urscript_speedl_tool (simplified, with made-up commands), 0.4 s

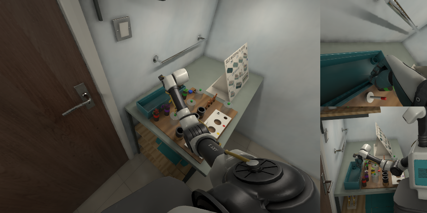R 107 556 641, 0 100 1, 9 -1 100, 0, tips 17 40 124, 16 57 125, 6 44 74, -10 40 66, -21 39 60. Base. Head -28 45. Camera 623, 2 74 67, 100 -2 0

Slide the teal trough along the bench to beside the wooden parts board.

speedl(in_tool([0.009, 0.006, -0.084, 0.00, 0.00, 0.00]), a=5)
rq_move(233)
set_thumb([-0.002, -0.003, 0.001])
set_index([0.000, 0.000, 0.000])
set_middle([0.000, 0.000, 0.000])
set_ring([0.000, 0.000, 0.000])
set_little([0.000, 0.000, 0.000])
set_base([0.000, 0.000, -0.002])
set_head([0.00, 0.00])
